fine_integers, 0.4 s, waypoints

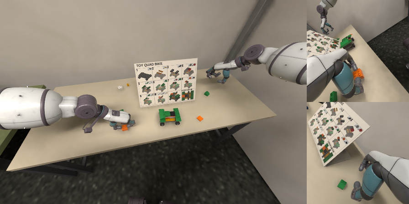R 860 -369 127, 0 -1 -100, 65 76 0, 26, tips 24 26 133, 25 90 135, 9 54 92. L 475 212 24, 1 0 -100, -34 94 -1, 13, tips 25 -34 133, 26 -80 136, 9 -55 79. Base. Head 6 51. Camera 218 8 606, 63 7 -77, 11 -99 0
86050,-36886,12711,10838,29399,-130,2567,2445,2607,13315,2508,8995,13489,896,5432,9241,47543,21165,2432,-5359,30854,-59,1313,2472,-3384,13333,2588,-7995,13555,900,-5480,7886,0,0,0,1093,8854

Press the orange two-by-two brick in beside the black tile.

86049,-36903,12678,10839,29404,-138,2559,2466,2576,13361,2510,8998,13485,897,5434,9253,47809,20494,9350,-5821,30794,-62,0,2562,-4626,12869,2818,-6658,12959,901,-5482,7875,-1,2,2,1089,8854
